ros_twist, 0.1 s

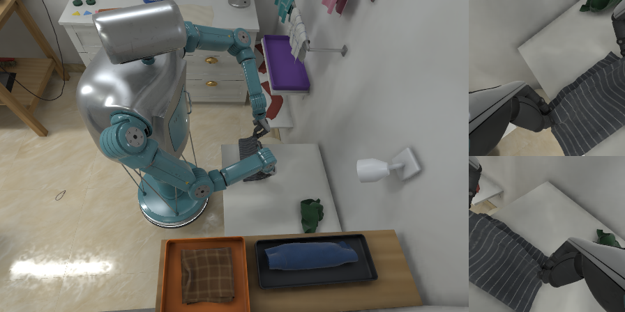R 504 -31 46, -43 4 -90, 89 21 -41, 0, tips 18 42 124, 19 53 126, 5 40 122. L 458 175 50, -36 -22 -90, -89 -20 41, 0, tips 15 -39 125, 22 -48 125, 4 -46 125. Base. Camera 389 -573 1079, -2 51 -86, 98 16 8

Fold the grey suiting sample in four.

right_twist: {linear: {x: 0.029, y: 0.007, z: -0.025}, angular: {x: -0.02, y: 0.08, z: -0.04}}
right_gripper: {position: 0.000}
right_thumb: {thumb_x: 0.000, thumb_y: 0.000, thumb_z: 0.000}
right_index: {index_x: 0.000, index_y: 0.000, index_z: 0.000}
right_middle: {middle_x: 0.000, middle_y: 0.000, middle_z: 0.000}
left_twist: {linear: {x: 0.030, y: 0.007, z: -0.024}, angular: {x: -0.04, y: 0.13, z: -0.01}}
left_gripper: {position: 0.000}
left_thumb: {thumb_x: 0.000, thumb_y: 0.000, thumb_z: 0.000}
left_index: {index_x: 0.000, index_y: 0.000, index_z: 0.000}
left_middle: {middle_x: 0.000, middle_y: 0.000, middle_z: 0.000}
cmd_vel: {linear: {x: 0.000, y: 0.000}, angular: {z: 0.00}}
